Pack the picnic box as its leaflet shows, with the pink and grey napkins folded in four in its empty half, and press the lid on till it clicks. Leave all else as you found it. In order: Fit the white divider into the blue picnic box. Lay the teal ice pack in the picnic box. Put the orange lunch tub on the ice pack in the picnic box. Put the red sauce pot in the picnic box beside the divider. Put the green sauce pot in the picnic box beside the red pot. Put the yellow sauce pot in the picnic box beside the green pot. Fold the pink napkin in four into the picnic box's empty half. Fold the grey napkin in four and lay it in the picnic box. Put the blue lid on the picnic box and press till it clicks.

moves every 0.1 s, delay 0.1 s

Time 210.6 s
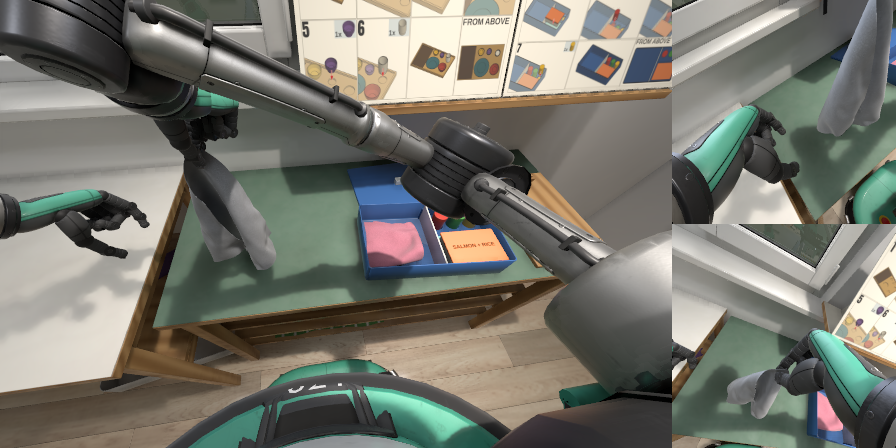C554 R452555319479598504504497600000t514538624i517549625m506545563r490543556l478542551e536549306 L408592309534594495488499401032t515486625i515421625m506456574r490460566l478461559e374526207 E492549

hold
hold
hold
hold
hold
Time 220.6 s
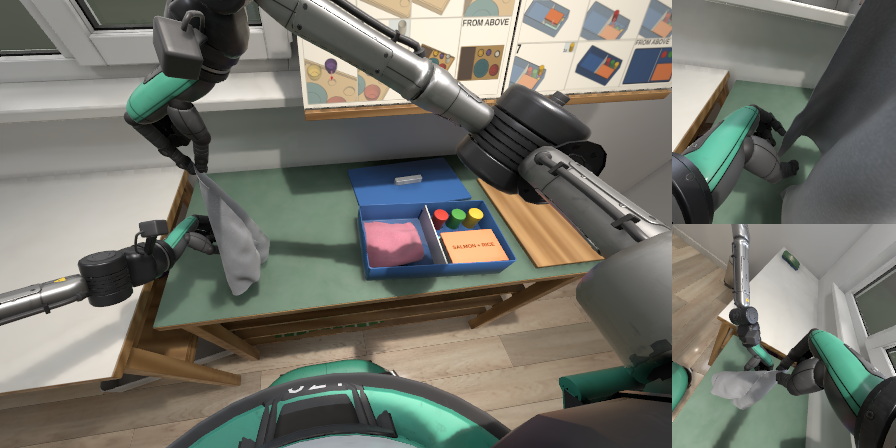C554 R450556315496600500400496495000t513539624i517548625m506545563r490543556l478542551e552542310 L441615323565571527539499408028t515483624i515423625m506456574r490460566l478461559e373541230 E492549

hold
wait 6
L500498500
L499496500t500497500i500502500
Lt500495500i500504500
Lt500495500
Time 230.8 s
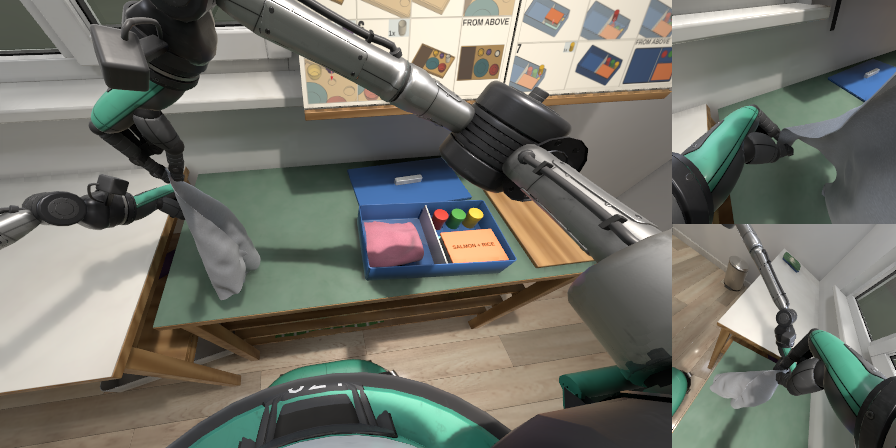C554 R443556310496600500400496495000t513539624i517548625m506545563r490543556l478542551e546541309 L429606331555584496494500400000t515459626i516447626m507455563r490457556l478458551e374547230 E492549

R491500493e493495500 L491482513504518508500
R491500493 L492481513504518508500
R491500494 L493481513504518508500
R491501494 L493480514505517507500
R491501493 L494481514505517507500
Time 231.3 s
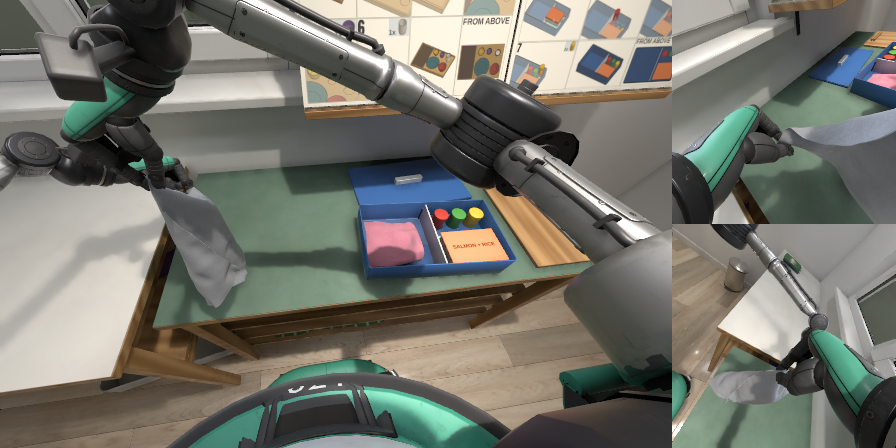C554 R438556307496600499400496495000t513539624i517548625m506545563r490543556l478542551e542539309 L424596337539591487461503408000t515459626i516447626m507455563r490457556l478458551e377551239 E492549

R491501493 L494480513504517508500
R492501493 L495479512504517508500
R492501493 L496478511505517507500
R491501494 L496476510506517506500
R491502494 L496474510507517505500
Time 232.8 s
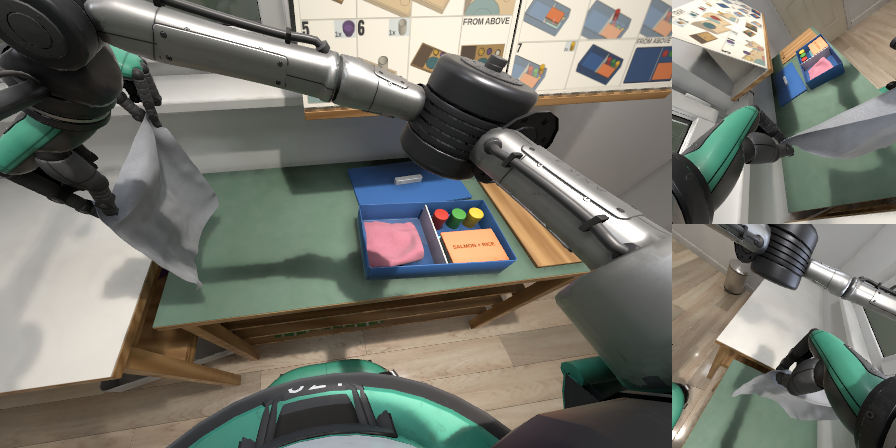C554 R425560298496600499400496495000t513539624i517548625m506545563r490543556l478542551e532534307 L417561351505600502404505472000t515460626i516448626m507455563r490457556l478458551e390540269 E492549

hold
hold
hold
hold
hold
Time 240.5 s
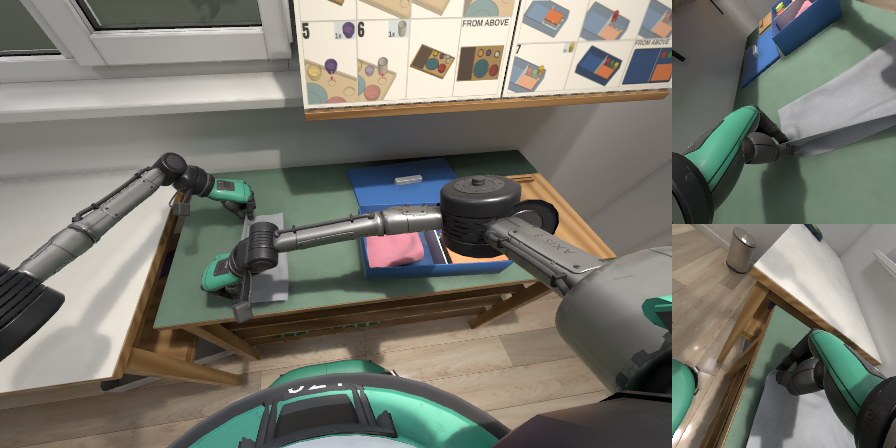C554 R443634297497600500400497500000t513539624i517548625m506545563r490543556l478542551e550566302 L440634354505600502405505469000t515460626i516448626m507455563r490457556l478458551e403569268 E492549

Rt503497499i499508500m500499507r500497506l501498505 Lt500502498i500496499m500501506r500502506l501502503
Rt502488500i497522502m500499507r500497509l501497506 Lt499515499i498484500m500501510r500502505l501502507
Rt503486501i497522500m500500506l501499506 Lt499517498i497483499m500500509r500502507l500501504
Rm500500502r500500504l500500504 Lm500500502r500501505
Rt500495500i499505499m500500502r500500502 Lt500506500i499495500m500500502r500501503l500500502
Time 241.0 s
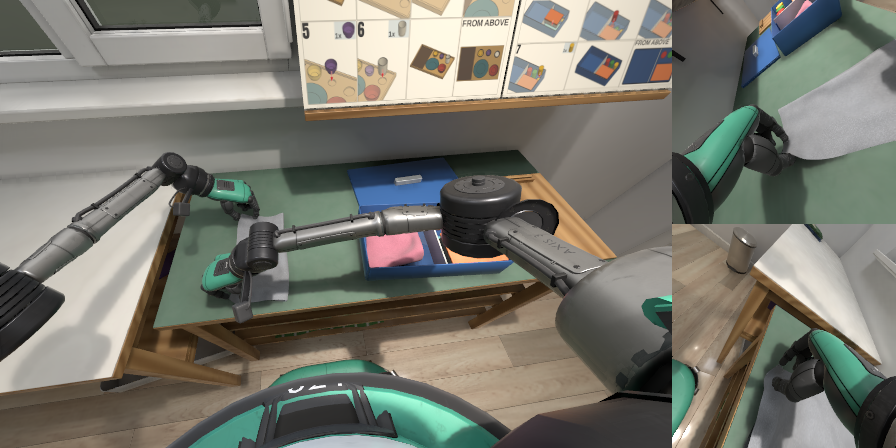C554 R443634297497600500400497500014t515526624i515567625m506544571r490540565l479539558e550566302 L440634354505600502405505469014t515473624i515433625m507456573r490460564l478460557e403569268 E492549

Rt500499500m500500502 Lt500501500i500499500r500500502
Ri500499500m500500502l500500501 Li500501500
Rm500500502 Ll500500501
R499499500 L499499500
R494495499 L493496499
R489490499t500497500i500503500 L486491498500499500500
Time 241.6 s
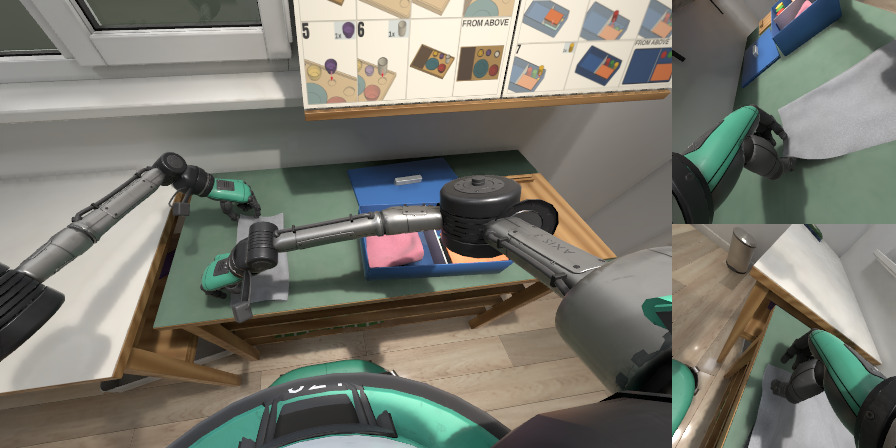C554 R443634297497600500400497500018t515524624i515570625m506543574r490540566l478539560e550566301 L439634354505600502405505469017t515476624i515431625m507457574r490460566l478461559e403569268 E492549

R492483500t500491500i500509500 L484488493498493499500
R500478501t500486500i500514500 L486487488496487499500
R511477503 L489487484495485499500
R521481506500499500500 L490486482495484498500e475491476
R532492508500498499500 L490486482495483498500
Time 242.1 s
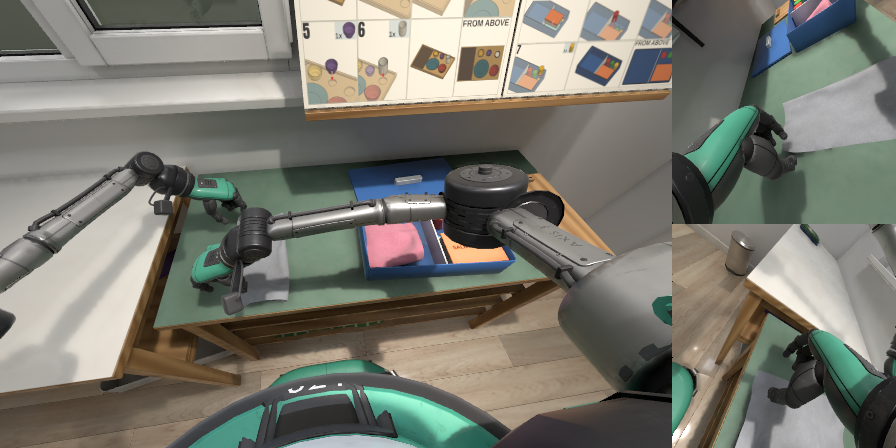C554 R443624298497600500400497500038t515511625i515583625m506544574r490540566l478539560e551563303 L432628348506600497412504452017t515476624i515431625m507457574r490460566l478460559e395567261 E492549

R539503509500497499500e535493502 L490486482495483498500
R542509509500497499500e537493500 L490486482495484498500
R540510509500497499500 L489486482495484498500
R526506505 L490486482495483498500
L491487483496484499500
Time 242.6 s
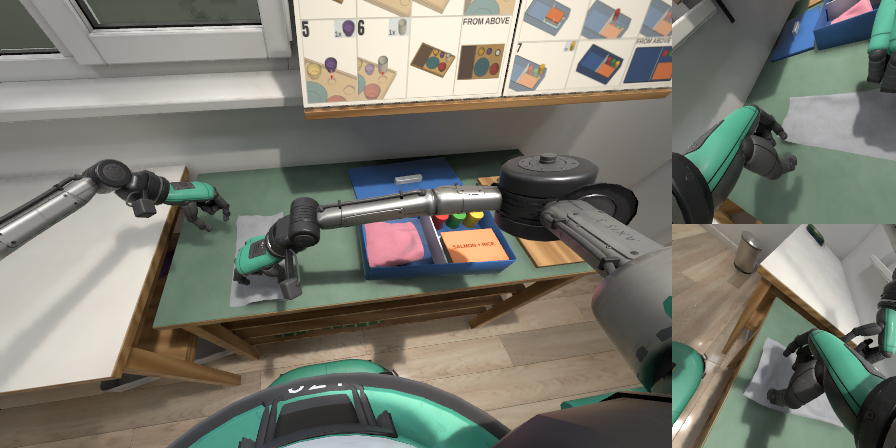C554 R463626303498600500400498495039t515510624i515584625m506544574r490540566l478539560e568559304 L427620338511599491431502428017t515476624i515431625m507457574r490460566l478460559e383561248 E492549

L494492488497491499500
L497497496499497499500
hold
hold
hold
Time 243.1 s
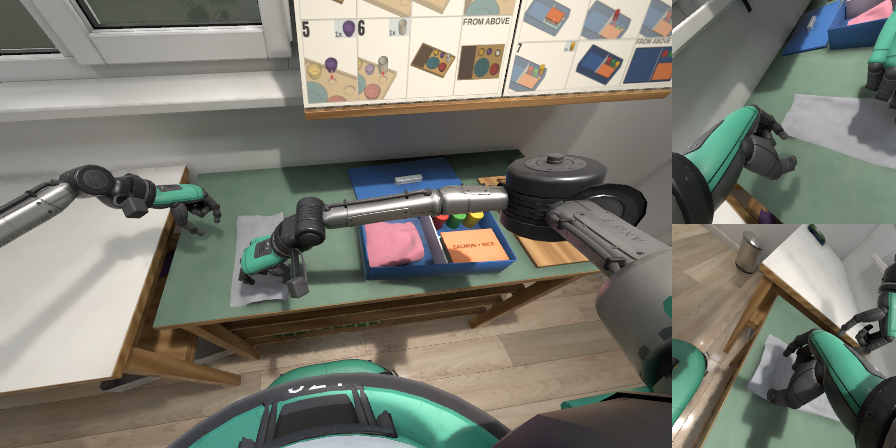C554 R464626302498600500400498495039t515510624i515584625m506544574r490540566l478539560e570558303 L425617334514599490440500420017t515476624i515431625m507457574r490460566l478460559e380557241 E492549

hold
R503510500500500499500
R506519501
R506523501500500499500
R505520502500500499500
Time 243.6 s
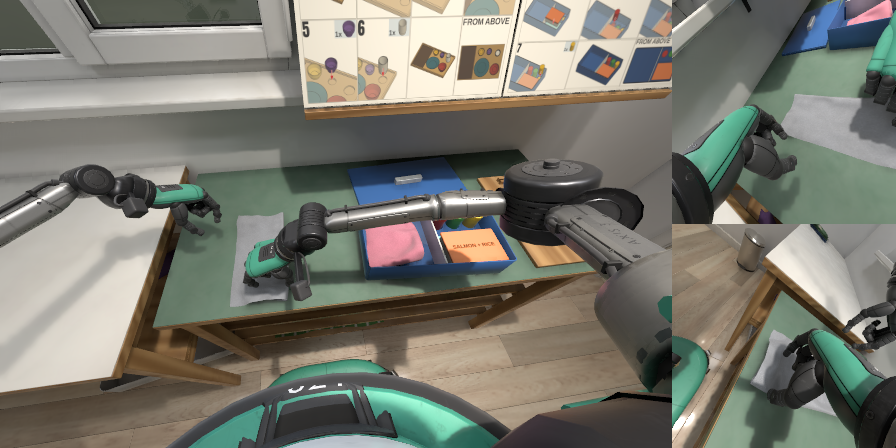C554 R465631303499600500400499495039t515510624i515584625m506544574r490540566l478539560e570560303 L425617334514599490440500420017t515476624i515431625m507457574r490460566l478460559e380557242 E492549

R503517500
R501513499
R500508499
hold
hold
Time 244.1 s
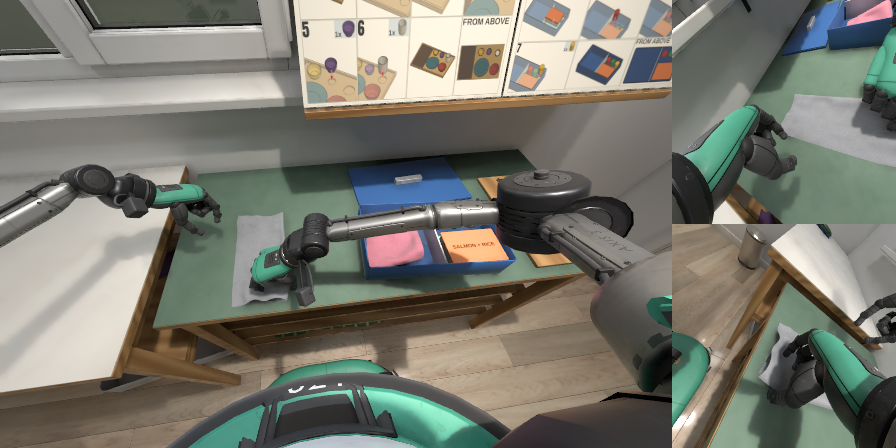C554 R466638303499600500400499495039t515510624i515583625m506544574r490540566l478539560e570563301 L425617334514599490440500420017t515476624i515431625m507457574r490460566l478460559e380557242 E492549

Ri500502501 L500500500
R501502500
hold
R501501500t500502500i500499500
R500501500t500505500i500496500
R499501500t500502500i500498500
R499501500i500499500
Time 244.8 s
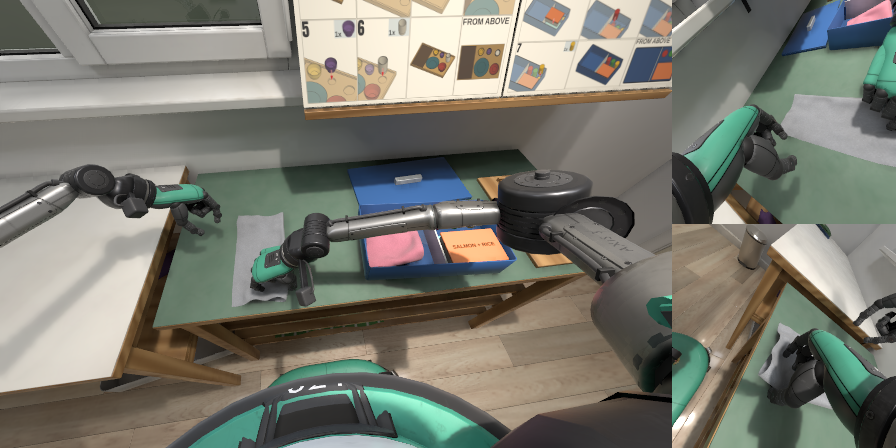C554 R466638303499600500400499495036t515512624i515582626m506544574r490540566l478539560e570563301 L425617334514599490440500420017t515476624i515431625m507457574r490460566l478460559e380557242 E492549

Rt500506499i501494499m500500499r500500499l500500499
R500501500t500512499i501488499m500500497r500500497l501500497
R499501500t500515498i501485498
R499501500t501513498i501486498m500500497r500500497l501501497
Rt501511498i501488498m500500497r500500497l501500498
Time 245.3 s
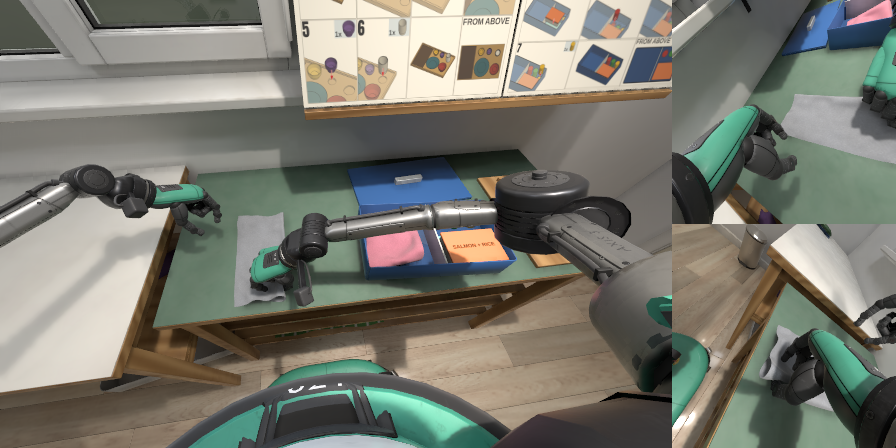C554 R465638303499600500400499495017t515525623i516570624m506544571r490540563l479539557e569563301 L425617334514599490440500420017t515476624i515431625m507457574r490460566l478460559e380557242 E492549

R499500500t501508499i501491499m500500497r500500497l500500498
Rt500507499i501493499m500500497r500500497l500500498
Rt500506499i500494499m500500497r500500497l500500498
R499500500t500505499i500494499m500500497l500501498
R498500500t500505499i500494499m500500497r500501498l500501498
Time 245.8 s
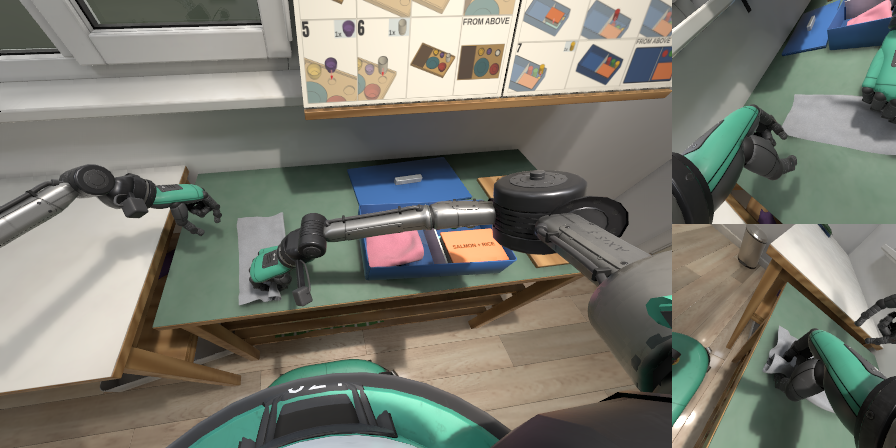C554 R465638303500600500400500495000t516536621i517558623m506544566r490540559l479540553e569563301 L425617334514599490440500420017t515476624i515431625m507457574r490460566l478460559e380557242 E492549

Rt500505499
R499499499t500505499i500495499m500501498l500501499
R499499499t500504500r499501499l500501499
Rt500505500i501495499m500501499
R499500500t500506499i501494498r500501499
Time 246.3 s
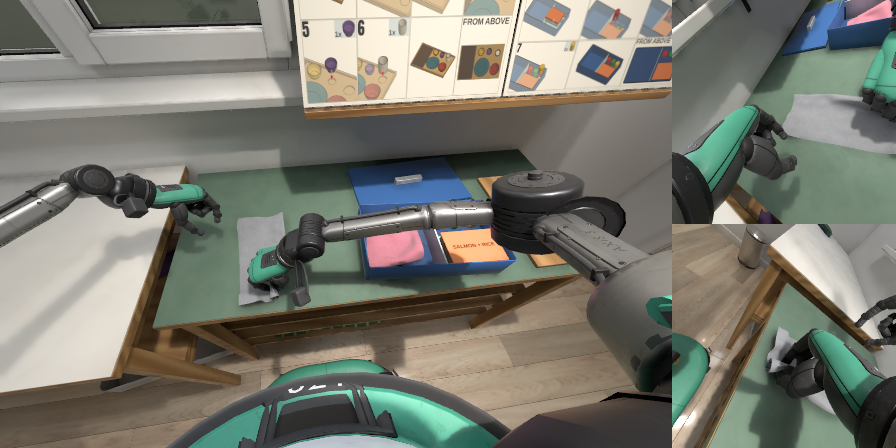C554 R464638303500600500400500495000t516540622i517555623m507544563r490541557l478541551e568564302 L425617334514599490440500420017t515476624i515431625m507457574r490460566l478460559e380557242 E492549

R498500500t500506498i501493498r500502499
Rt500507498i501492498
R499500500
R499500500i501492497
Rt501508498i502491497
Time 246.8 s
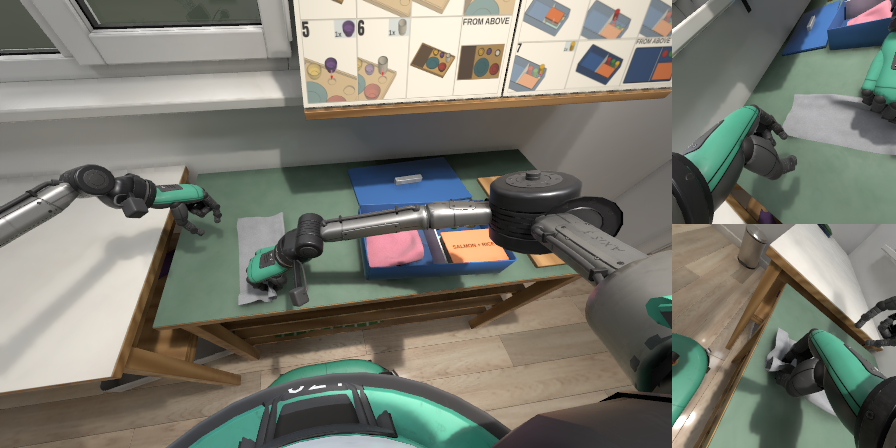C554 R464638303500600500400500495000t516540622i516555624m507545562r490543556l478542551e567564302 L425617334514599490440500420017t515476624i515431625m507457574r490460566l478460559e380557242 E492549

R499501500t501509497
hold
Ri501490496
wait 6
R500493500t501514495i502486494
R500486500t501515495
R499482500i503485494
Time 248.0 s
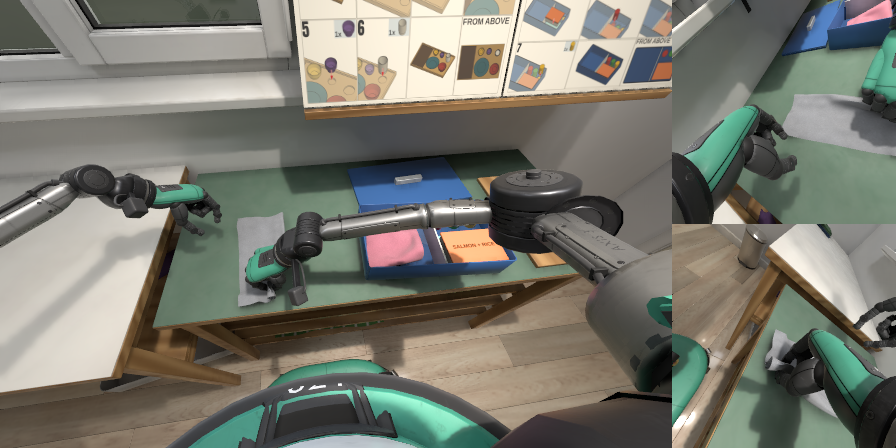C554 R463636303500600500400500495000t516540623i516555624m507545562r490543556l478542551e567563302 L425617334514599490440500420017t515476624i515431625m507457574r490460566l478460559e380557242 E492549

R499483500t501515494e501489504
R500489500i503484493
Rt501515494
hold
hold
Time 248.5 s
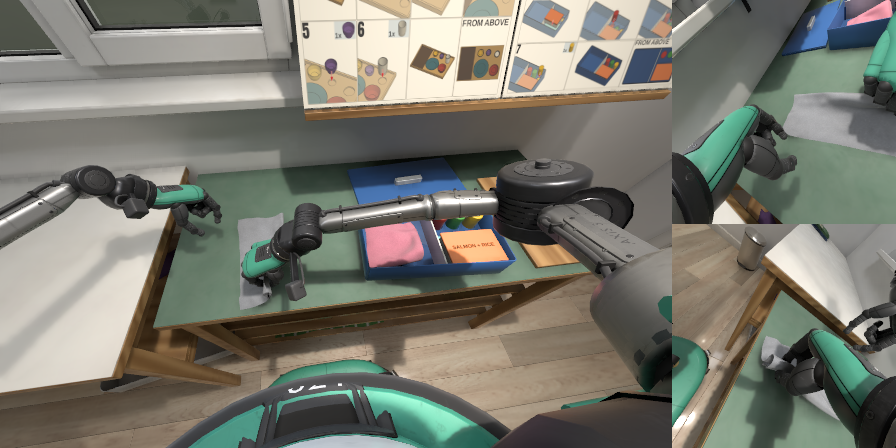C554 R463631303500600500400500495000t516540623i516555624m507545562r490543556l478542551e568560303 L425618334514599490440500420017t515476624i515431625m507457574r490460566l478460559e380557242 E492549

hold
R500499500
Lt500502500i500499500
R500493501500505500500 L501499497499497499500t500504500i500496500
R500484503500512500500 L504499494498492496500
R499477505500516500500 L506499491498488494500
R500476505500518500500 L506499490499487494500
R500476505501519501500 L506499490499487494500
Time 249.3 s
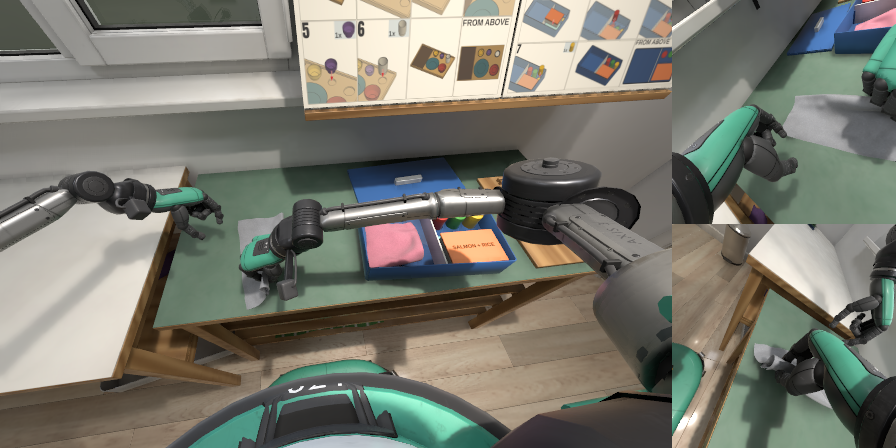C554 R463625304500600500400500509000t516540623i516555624m507545562r490543556l478542551e570560303 L426617332520597489448501415023t515479624i515427625m507457574r490460566l478460559e378556239 E492549

R500476506501519501500 L506498491498487494500
R501477508500518501500 L506499491498487494500
R502479510499518501500 L507499490498487494500
R504480511498518502500 L507499490498488494500
R504480512497517503500e503496501 L506499490498488494500
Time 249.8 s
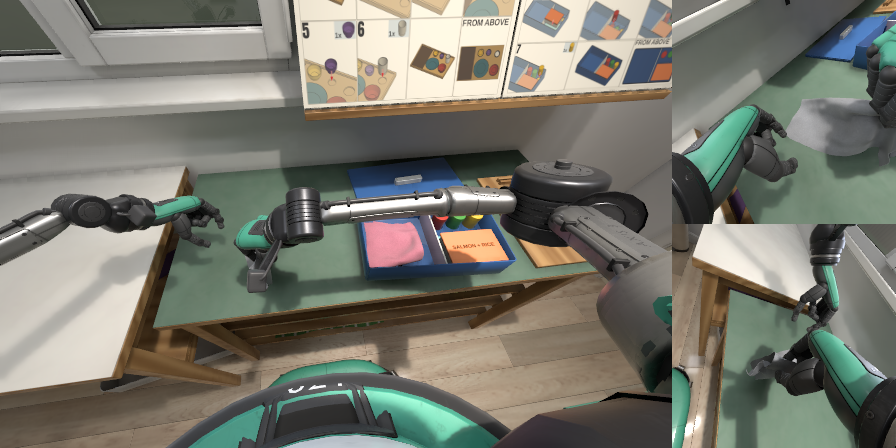C554 R463613308498600500409498542000t516540623i516555624m507545562r490543556l478542551e572560302 L430617327532594493470503405023t515480624i515427625m507457574r490460566l478460559e376552232 E492549

R505481513497517503500 L506499490498487494500
R506482514497517503500 L506499490498487494500
R507483515497518503500 L507499490498487494500
R507483515496518503500 L507499490498487494500
R506483515496517503500 L506499490498487494500
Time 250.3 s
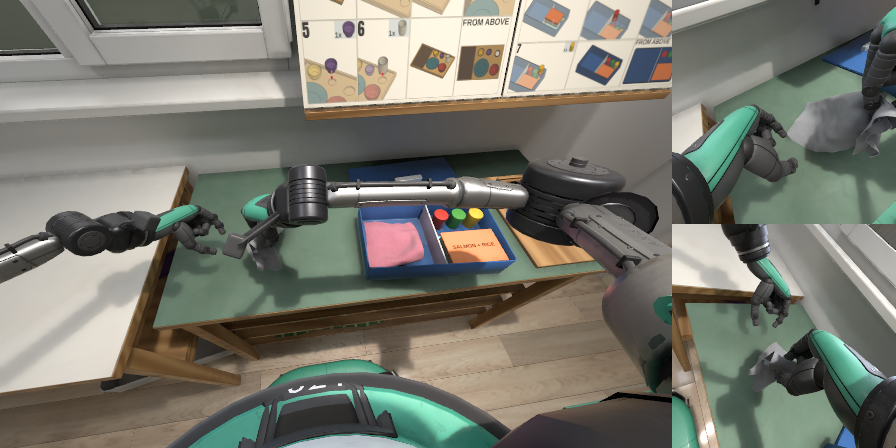C554 R466603315491600496427496569000t515540623i516555624m507545562r490543556l478542551e574559302 L434616322544590498493501400023t515480624i515427625m507457574r490460566l478460559e374548226 E492549

R506483515497517503500 L506499490498488494500
R506484515497518503500 L506499490498488493500
R506486515497518503500 L507500490498487493500
R505489515498517503500e497497502 L507500490498487494500
R504492515499517503500e496497502 L507499490498487494500
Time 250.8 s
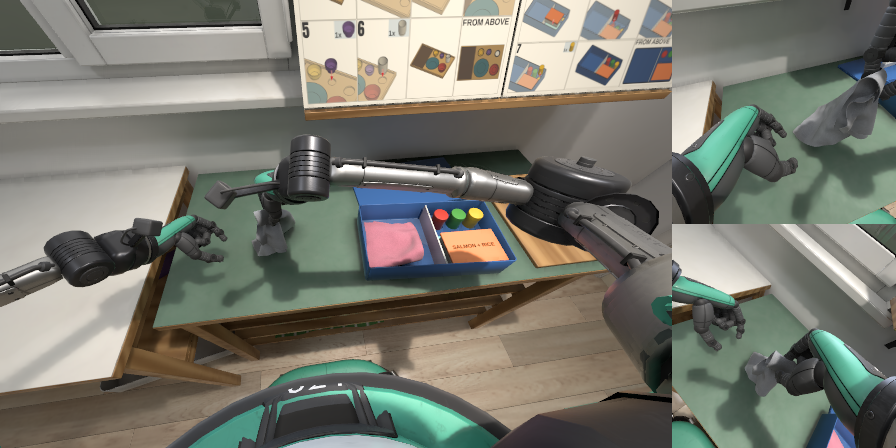C554 R469595323483598493453498588000t515540623i516555624m507545562r490543556l478542551e574558302 L437616317553584506516497401023t515480624i515427625m507457574r490460566l478460559e373545222 E492549

R504494515499518503500 L507499490498487494500
R504495514499518503500 L507499490498487494500
R503497510499513503500 L505499493499490495500
R501498505 L502499497
hold
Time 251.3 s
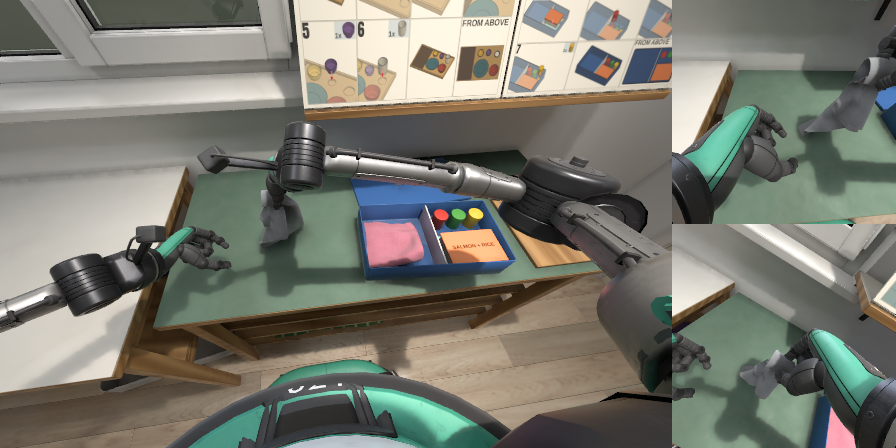C554 R471592330476597497482499598000t515540623i516555624m507545562r490543556l478542551e572559303 L441615313559579516537491407023t515480624i515427625m507457574r490460566l478461559e373544219 E492549

R500499500501500499500
hold
R499500499500500500500
hold
R500500500
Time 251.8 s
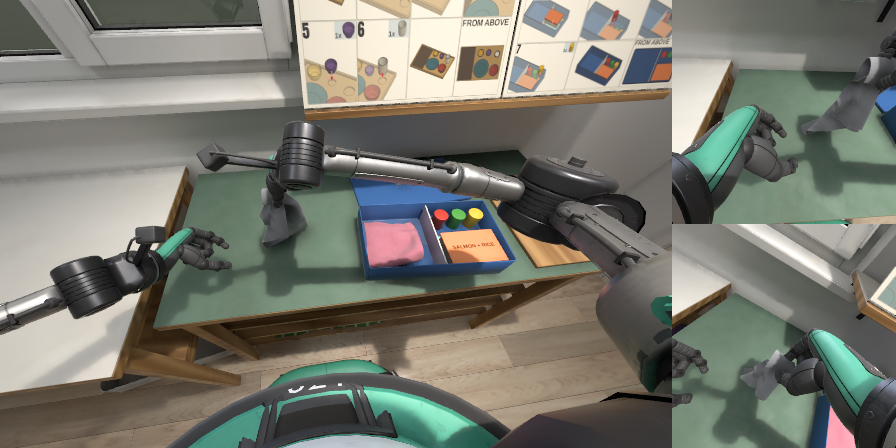C554 R471592331476597498483498598000t515540623i517555624m507545562r490543556l478542551e572559303 L441615313560579516537491408023t515480624i515427625m507457574r490460566l478460559e373544219 E492549

hold
hold
hold
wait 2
R501494499499500506500 L497493499
R502489498498500513500 L493487499
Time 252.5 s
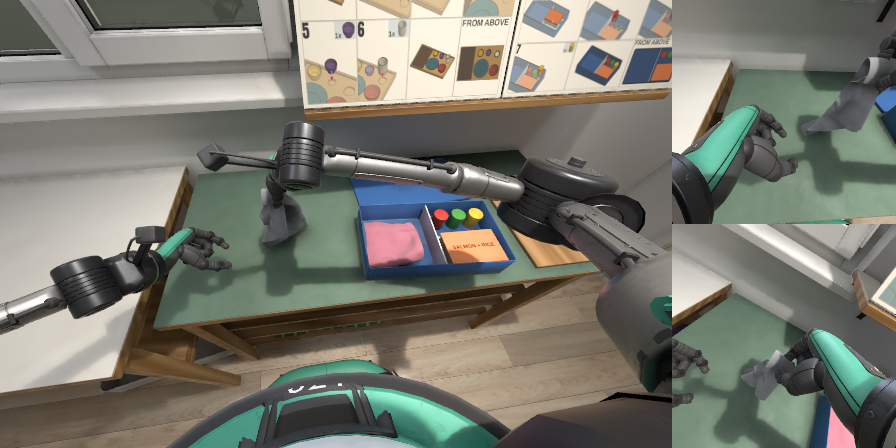C554 R471591331475597497483498598000t515540623i517555624m507545562r490543556l478542551e572559303 L441615313560579516537491408023t515480624i515427625m507457574r490460566l478460559e373544219 E492549

R502488497497500516500 L491484499
R502488498497500516500 L492484498
R502488498497500516500 L491484498
R501488498497499516500e521504489 L491484499
R501489498497499516500e520504489 L491484499
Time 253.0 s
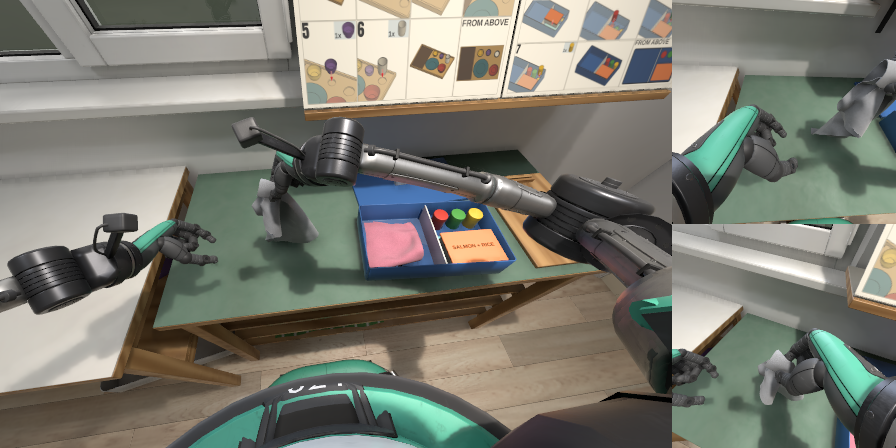C554 R471585330449586493483498599000t515540623i517555624m507545562r490543556l478542551e582562298 L436607312560579517537491408023t515480624i515427625m507457574r490460566l478460559e372535217 E492549

R502488498497500516500e518506487 L491484499
R502488498497500517500e517507486 L493487499
R501489498498500515500e515506487 L495491499
R500494498499500510500e509504492 L497496499
Re503501497 L499498500
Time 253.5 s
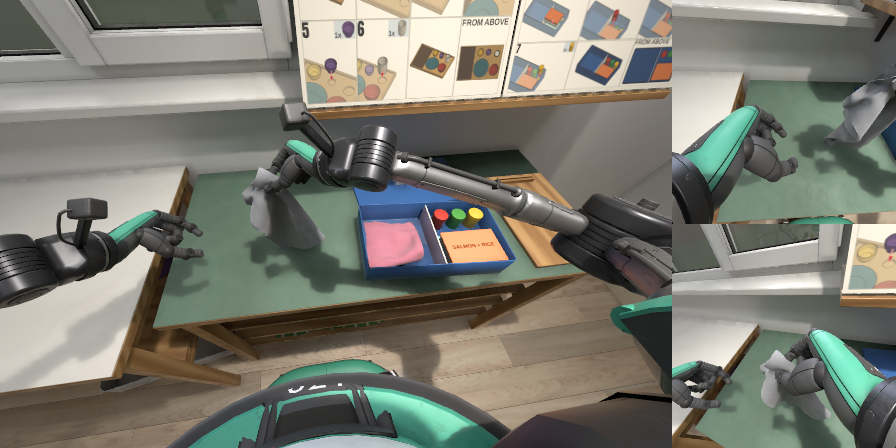C554 R470578328428568489483498598000t515540623i517555624m507545562r490543556l478542551e590565292 L433600312560579517537491408023t515480624i515427625m507457574r490460566l478460559e372526215 E492549

hold
hold
hold
hold
hold
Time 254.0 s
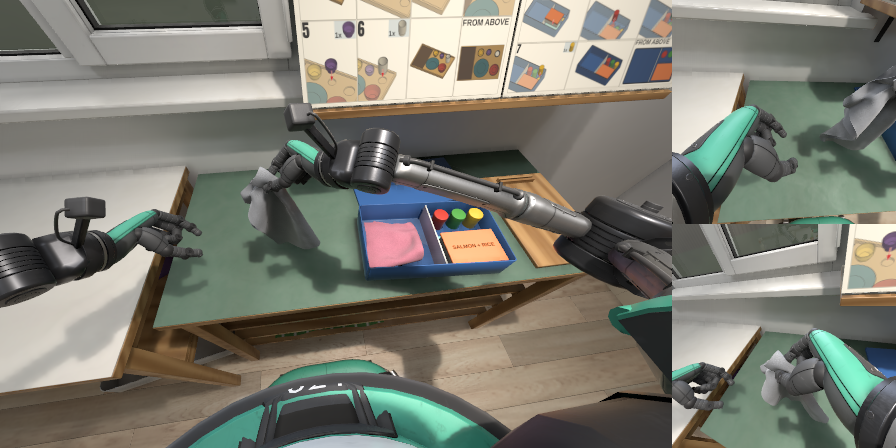C554 R470578328426567489483498598000t515540623i517555624m507545562r490543556l478542551e591565291 L433600312560579516537491408023t515480624i515427625m507457574r490460566l478460559e372526215 E492549

hold
hold
hold
hold
hold
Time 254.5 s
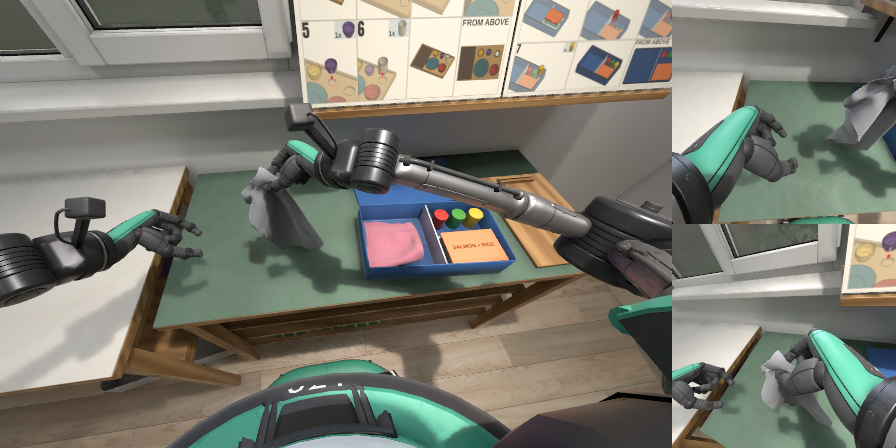C554 R470578328426567489483498598000t515540623i517555624m507545562r490543556l478542551e591565291 L433600311560579516537491408023t515480624i515427625m507457574r490460566l478460559e372526215 E492549

hold
hold
hold
hold
hold
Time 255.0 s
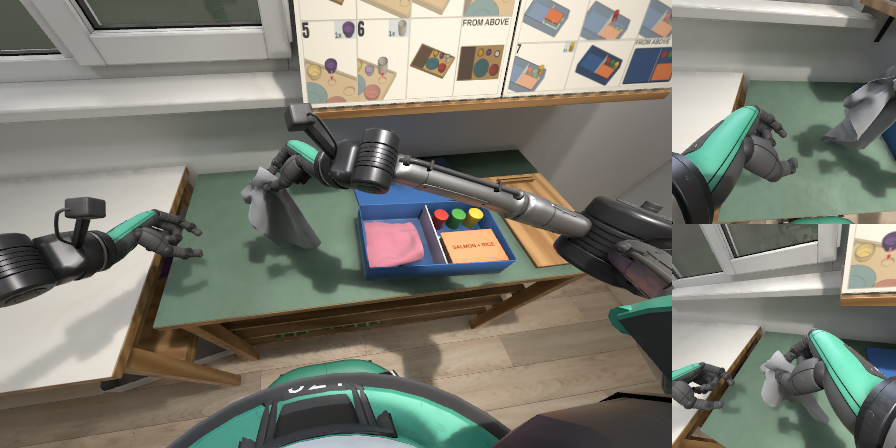C554 R470578328426567489483498598000t515540623i517555624m507545562r490543556l478542551e591565291 L433600311560579516537491408023t515480624i515427625m507457574r490460566l478460559e372526215 E492549

hold
hold
hold
hold
hold
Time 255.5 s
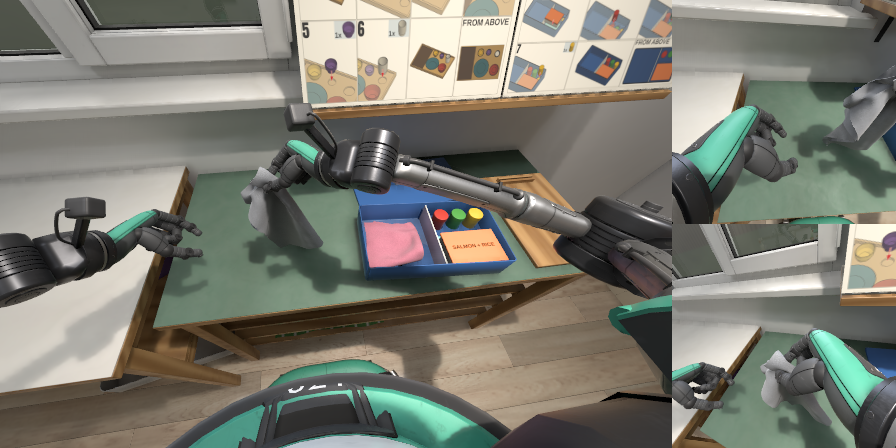C554 R470578328426567489483498598000t515540623i517555624m507545562r490543556l478542551e591565291 L433600311560579516537491408023t515480624i515427625m507457574r490460566l478460559e372526215 E492549

hold
hold
hold
hold
hold
hold
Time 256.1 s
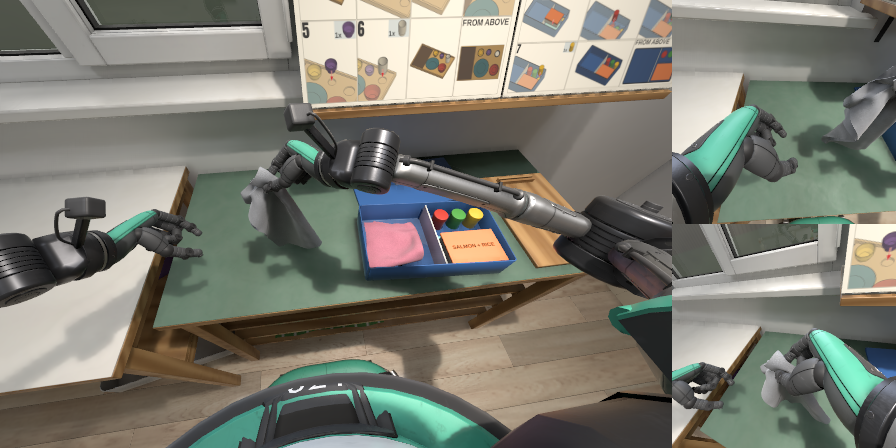C554 R470578328426567489483498598000t515540623i517555624m507545562r490543556l478542551e591565291 L433600311560579516537491408023t515480624i515427625m507457574r490460566l478460559e372526215 E492549

hold
hold
L502497508500507500500t500501500i500499500
L504493517500515499500
L504491521500518498500
L505491521501518498500
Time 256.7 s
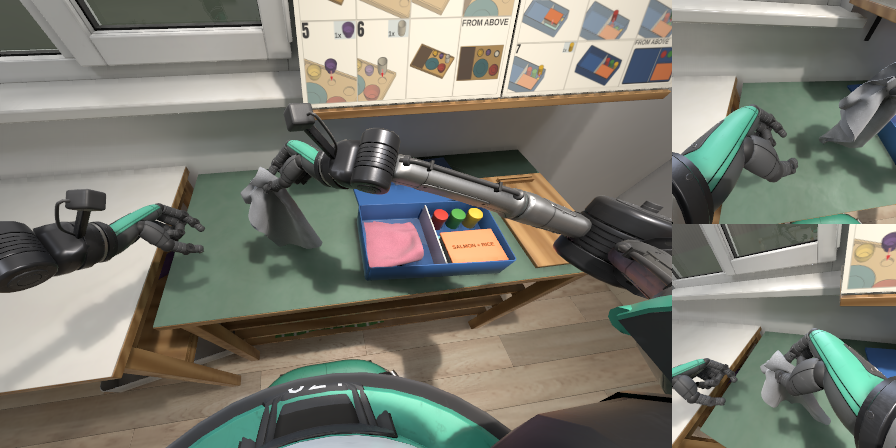C554 R470578328426567489483498598000t515540623i517555624m507545562r490543556l478542551e591565291 L433599315561578510528491404024t515480624i515426625m507457574r490460566l478461559e372529217 E492549

L506491521501518498500
L506490520501519498500e506539521
L506490520501519498500
L507491521502518498500
L507492521501518498500
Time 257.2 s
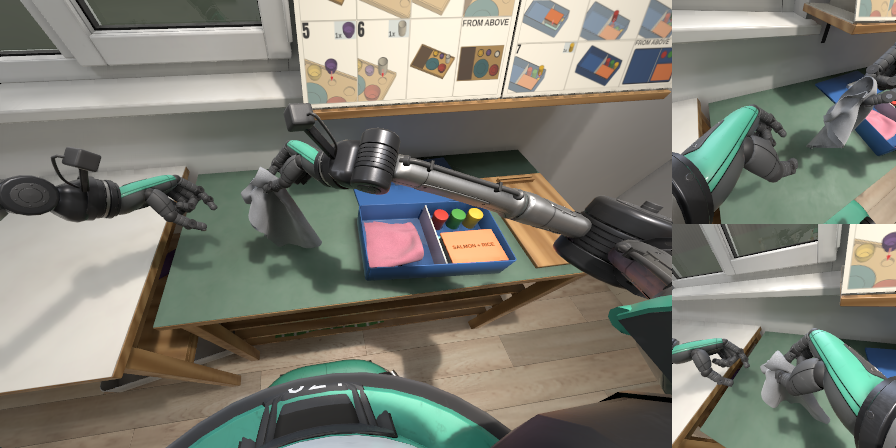C554 R470578328427567489483498598000t515540623i517555624m507545562r490543556l478542551e591565291 L436594325564576490494492401024t515480624i515426625m507457574r490460566l478460559e374550226 E492549

L506491520501518499500
L506491520501518499500
L506491519501517499500
L505494512501511499500
L502498504
